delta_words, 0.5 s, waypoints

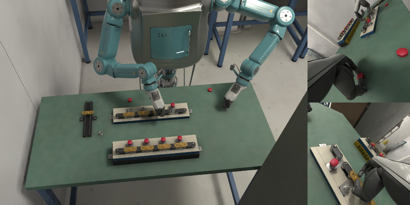R 13 1131 859, -3 100 6, 39 6 -92, 3, tips 17 34 106, 18 58 108, 6 45 63. L 369 1168 930, 0 100 0, 64 -1 77, 7, tips 18 -30 107, 18 -61 108, 6 -43 68. Base. Camera 1170, 0 78 63, 100 1 0

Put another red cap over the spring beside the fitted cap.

R near 1 tipaway 0 close 1t500500500i500500500m500500500 L left 5 up 9 tipaway 0 close 3t499498498i501504498m500499499 B500500500
